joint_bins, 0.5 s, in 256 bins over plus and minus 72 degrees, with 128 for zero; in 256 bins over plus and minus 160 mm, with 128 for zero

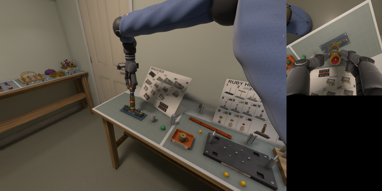R joints 127 3 -117 77 -76 41 134, 824 100 1063, -1 0 -100, 90 44 -1, 31, tips 0 -28 176, 15 26 178, -15 26 178. Torso joints 521. Base. Head 2 28. Camera 148 1 1364, 88 3 -47, 3 -100 0

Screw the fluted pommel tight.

136 124 113 131 146 138 46 77 128 123 129 128 134 128 128 133 128 128 128 128 128 128 128
